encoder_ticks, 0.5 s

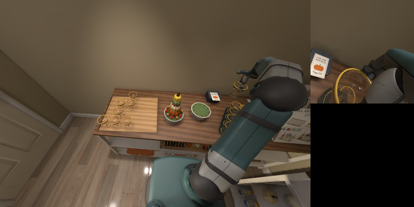R joints 33 32 75 35 -8, 631 -360 381, -4 -8 -100, 89 -45 0, 77, tips 15 0 126, 21 94 128, 4 91 126. Torso joints 671. Base. Camera 16 180 858, 63 6 -77, 10 -100 0
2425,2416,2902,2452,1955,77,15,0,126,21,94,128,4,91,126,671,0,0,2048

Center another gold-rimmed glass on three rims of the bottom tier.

2538,2507,2717,2543,1953,62,15,13,127,21,90,128,4,81,125,671,0,0,2048
